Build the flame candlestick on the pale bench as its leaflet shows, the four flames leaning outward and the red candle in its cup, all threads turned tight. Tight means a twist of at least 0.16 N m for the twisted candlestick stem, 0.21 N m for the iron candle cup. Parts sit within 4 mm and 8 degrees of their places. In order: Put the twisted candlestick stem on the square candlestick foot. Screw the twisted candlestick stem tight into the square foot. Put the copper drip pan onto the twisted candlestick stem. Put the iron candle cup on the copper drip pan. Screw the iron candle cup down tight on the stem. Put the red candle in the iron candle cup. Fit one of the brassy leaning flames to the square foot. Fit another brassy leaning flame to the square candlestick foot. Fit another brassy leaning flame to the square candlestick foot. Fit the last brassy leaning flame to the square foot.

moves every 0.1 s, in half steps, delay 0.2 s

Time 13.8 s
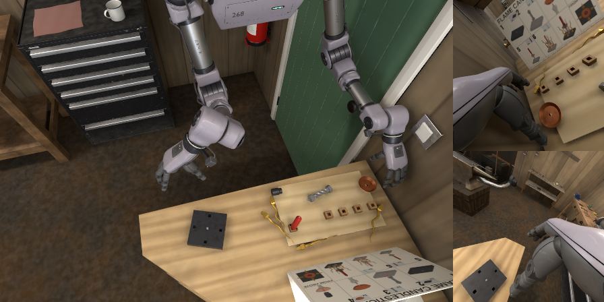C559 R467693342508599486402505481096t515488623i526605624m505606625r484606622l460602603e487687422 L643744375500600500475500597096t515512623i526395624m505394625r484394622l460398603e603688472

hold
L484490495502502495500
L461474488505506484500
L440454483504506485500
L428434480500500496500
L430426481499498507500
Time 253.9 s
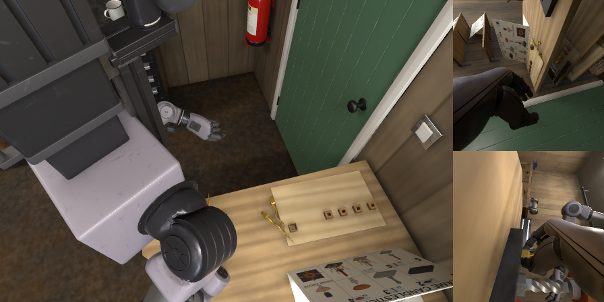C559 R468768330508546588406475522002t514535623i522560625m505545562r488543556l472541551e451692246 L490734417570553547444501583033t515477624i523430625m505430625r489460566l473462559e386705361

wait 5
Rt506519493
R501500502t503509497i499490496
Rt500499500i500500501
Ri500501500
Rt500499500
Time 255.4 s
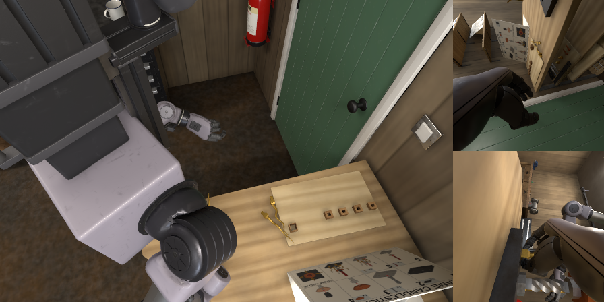C559 R469768330508547588406475522006t514533623i522563625m505545562r488543556l472541551e451692246 L490734417570553547444501583033t515477624i523430625m505430625r489460566l473462559e386705361

Ri500499500
hold
R499500498t501498501
R496490478
R494472447
R520462432501490497500t500499500m500499504r500499503l500499503
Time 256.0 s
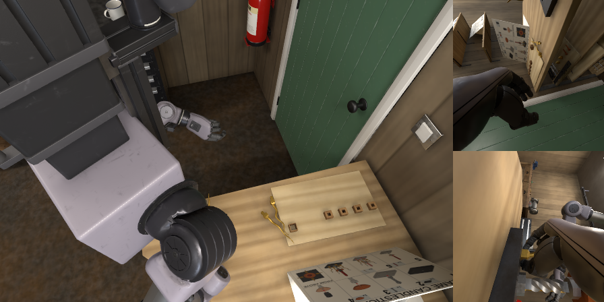C559 R468767328508547588406475522009t515530624i522563625m505545562r488543556l472541551e451691245 L491734418570553547444501583033t515477624i523430625m505430625r489460566l473462559e386705361

R563464442503472492500t500499500i500501500m500498507r500498506l500499504
R602474471504464489500m500499508r500497507l500499504
R619488501501470488500i500502500m500500506r500499506l500499504
R617498529496482487500m500501505r500500504l500499504
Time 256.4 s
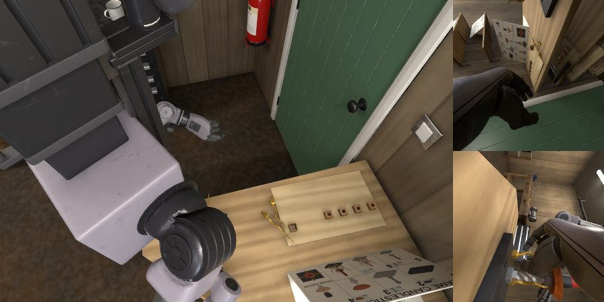C559 R479760316496546589402480506009t515529624i522564625m505543569r489540562l472540555e464690233 L491734417570553547444501583033t515477624i523430625m505430625r489460566l473462559e386705361

R613502546492494488500l500499503
R610504559491502487500l500499502
R603504563491504482500r500500501
R600502566490504480500t500499500
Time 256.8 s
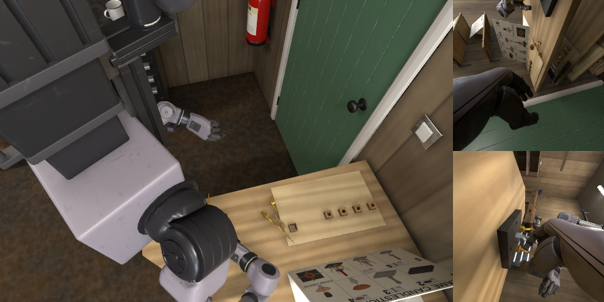C559 R504760325494550586401489499011t515529624i522565625m505544574r489540565l473538559e483698239 L491734417570553547444501583033t515477624i523430625m505430625r489460566l473462559e386705360

R599500569488504481500
R599492569486502485500
R598482563483500488500
R591478553479502495500
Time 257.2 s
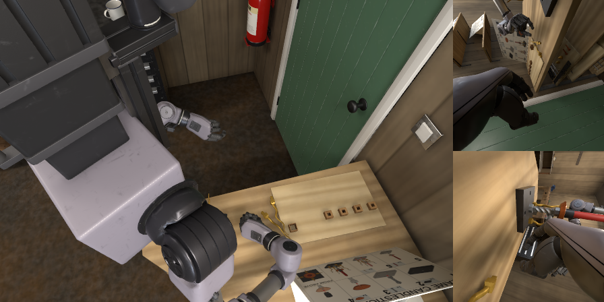C559 R526760340502557582400502501012t515528624i522565625m505544574r489540566l473538559e498703252 L490734417570553547444501583033t515477624i523430625m505430625r489460566l473462559e386705360

R582478544474504497500
R555498533478504500500
R524526526487502502500
R504532516
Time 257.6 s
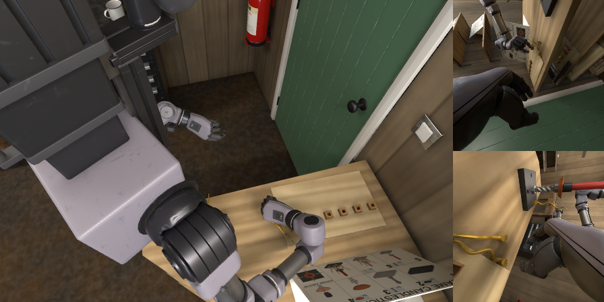C559 R543757350505570571400505502012t515528624i522565625m505544574r489540566l473538559e511704264 L491734417570553547444501583033t515477624i523430625m505430625r489460566l473462559e386705360

hold
R500504500
hold
hold
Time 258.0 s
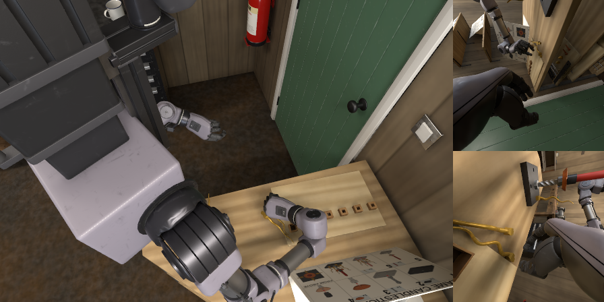C559 R544761352505571570400504502012t515528624i522565625m505544574r489540566l473538559e512705268 L491734417570553547444501583033t515477624i523430625m505430625r489460566l473462559e386705360

hold
R500502500t500498500i500502500
R501516506
R503532514
R502538517
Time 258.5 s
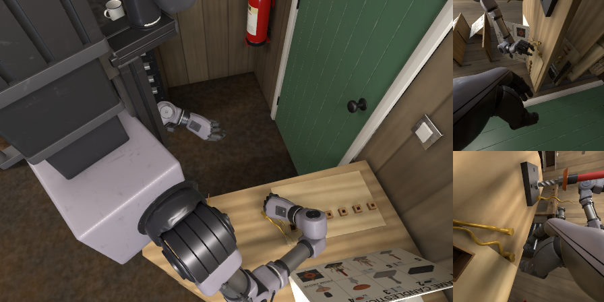C559 R544762352505571570400504503013t515527624i522566625m505544574r489540566l473538559e512705269 L490734417570553547444501583033t515477624i523430625m505430625r489460566l473462559e386705361

R501534515502500499500
R501528511
R500520509
R500512504
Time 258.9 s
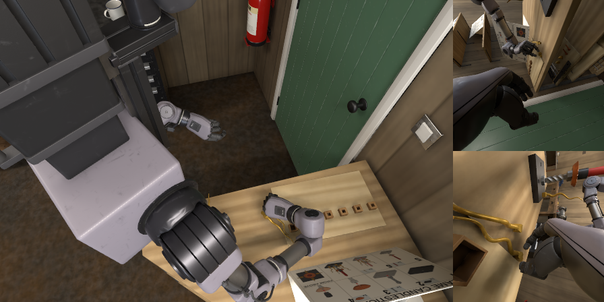C559 R544770355505570571400504502015t514526624i522567625m505544574r489540566l473538559e513705275 L490734417570553547444501583033t515477624i523430625m505430625r489460566l473462559e386705360

hold
Rt501499501
Rt502499501
Rt502500501
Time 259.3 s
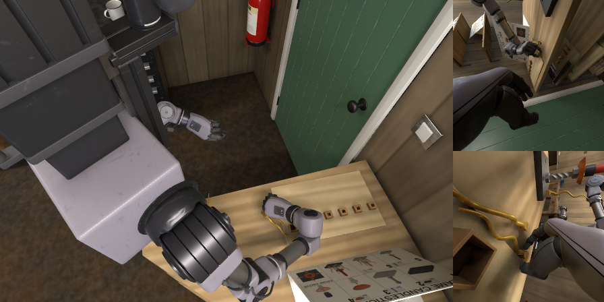C559 R544772356505570571400505502014t514526624i522567625m505544574r489540566l473538559e513705276 L490734417570553547444501583033t515477624i523430625m505430625r489460566l473462559e386705360

Rt502504500i500496500
Rt501507500i499493500
Rt501505500i499490500
Rt502506500i500496500
Rt502506500i500501500
Rt502507500
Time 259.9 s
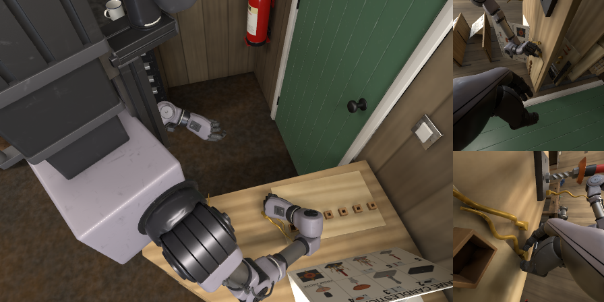C559 R544772356505570571400505502008t513529625i522561626m505544574r489540566l473538559e513705276 L491734417570553547444501583033t515477624i523430625m505430625r489460566l473462559e386705361

Rt502505498i499494498
Rt503513495i499485495m500500498r500500498l500500498
Rt504521492i498477491m500500497r500500497
R500500500t505524491i498476490m500500497r500500497l500500497
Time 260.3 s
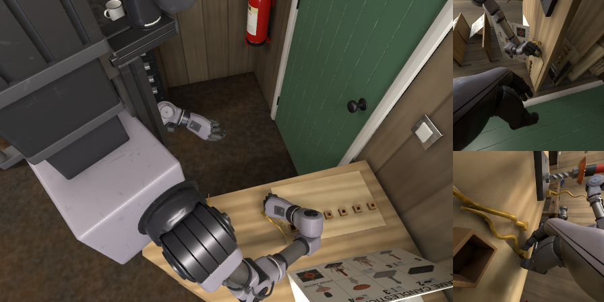C559 R544772356505570571400505503005t513532625i522561625m505544574r489540566l473538559e513705276 L491734417570553547444501583033t515477624i523430625m505430625r489460566l473462559e386705361

R500494500m500500497r500500497
R503486501m500500497r500500497l500500498
R503478501t506515495i499483493m500500497r500500497l500500498
R503472501t505508498i499489496m500500497r500500497l500500498
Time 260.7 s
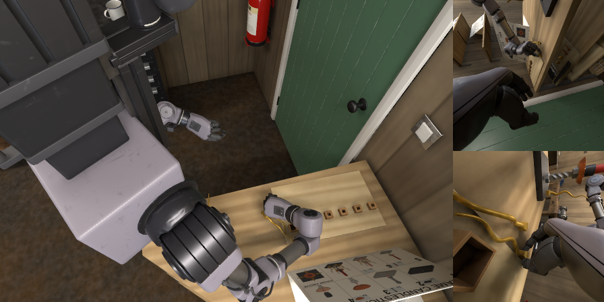C559 R544771356505571571400504503002t511535623i521559626m505544570r489540562l473538556e513705275 L490734417570553547444501583033t515477624i523430625m505430625r489460566l473462559e386705361

R500474500m500500497r500501497l500501498
R497480499m500500497r500501497l500501498
Rt504513496i499487495m500500497l500501498
R500496500t504515495i499484494r500501498l500501498
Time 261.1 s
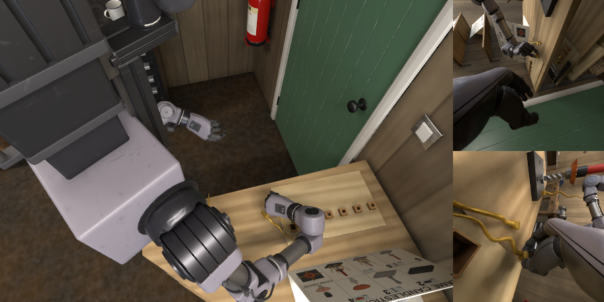C559 R544766356505571571400505503004t513533624i522559626m505544566r488541558l473538554e512705273 L491734417570553547444501583033t515477624i523430625m505430625r489460566l473462559e386705361

Rt504518494i499482492m500501498
Rt504520493i498480491r500502499l500501499
R500496500498502501500t505523491i498476489
R497476499496506506500i498477489
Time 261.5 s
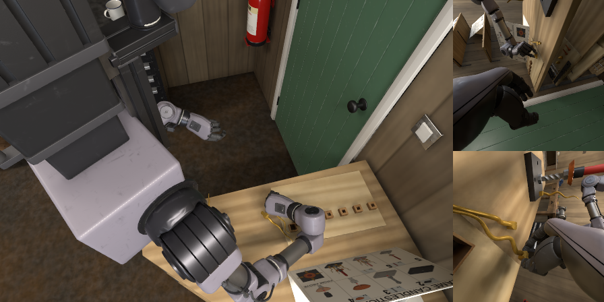C559 R544765356505570571400505503003t513534624i521559625m505545563r488542556l472540551e512705273 L490734417570553547444501583033t515477624i523430625m505430625r489460566l473462559e386705361

R492460497495512512500
R486464494489520519500t507522492
R479478490486526525500
R475490490483528529500
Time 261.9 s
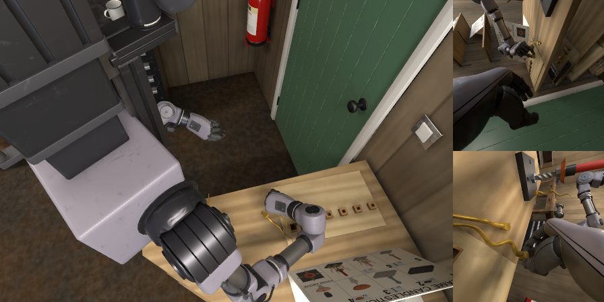C559 R543759355505573568400499509002t511535623i521558625m505545563r488543556l472540551e511705270 L491734417570553547444501583033t515477624i523430625m505430625r489460566l473462559e386705361

R471496487484528530500
R470500488481528530500
R466502486480526528500
R465502484479526529500
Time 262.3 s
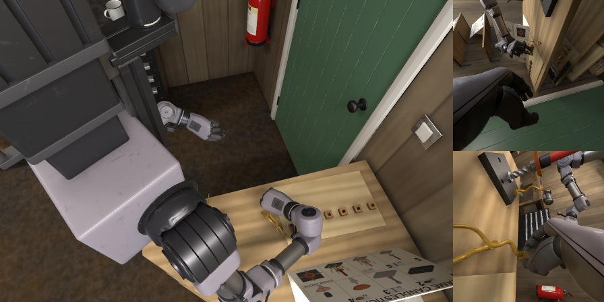C559 R537758353502582557407481531002t511534623i521558625m505545563r488543556l472540551e507706266 L490734417570553547444501583033t515477624i523430625m505430625r489460566l473462559e386705361

R464504482479526529500
R465506479479524529500
R466506477479524529500
R467506474476524528500
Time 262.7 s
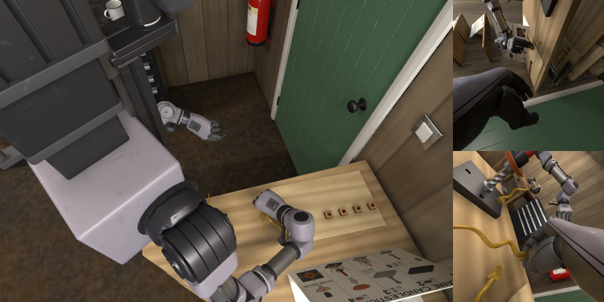C559 R529759348493590543421469552002t511534623i521558625m505545563r488543556l472540551e501706262 L490734417570553547444501583033t515477624i523430625m505430625r489460566l473462559e386705361

R466506472476524528500
R466506472476526528500t508522492i498477489
R468504471477526525500
R466502468477526525500
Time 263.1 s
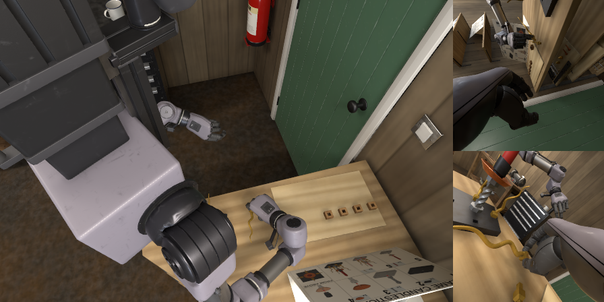C559 R521760342481594529439465571002t511534623i521558625m505545563r488543556l472540551e496705257 L490734417570553547444501583033t515477624i523430625m505430625r489460566l473462559e386705361

R465500466478524527500
R464498464476524528500
R465494462474522529500
R462490461475522530500
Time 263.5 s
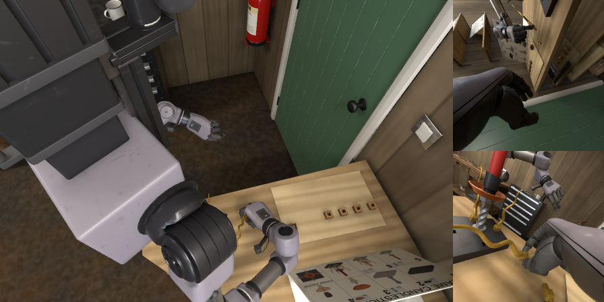C559 R513761335466593517461470587002t511534624i521558625m505545563r488543556l472540551e491703250 L490734417570553547444501583033t515477624i523430625m505430625r489460566l473462559e386705361

R461490462477522530500t509522492i498476488
R458490461476520528500
R454490462474520529500
R457492468474522529500
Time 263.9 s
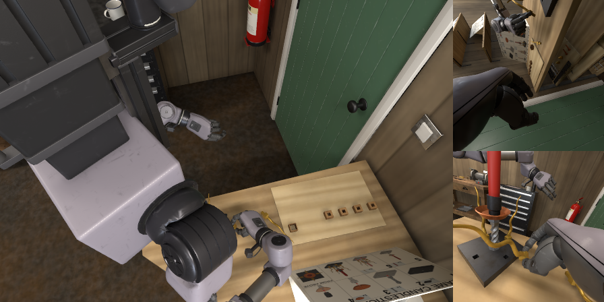C559 R504758326449586507482481597003t512534624i521558625m505545563r488543556l472540551e487699241 L490734417570553547444501583033t515477624i523430625m505430625r489460566l473462559e386705361

R461496475475524526500
R462500481475526526500
R462504488476526523500
R459508494479522521500
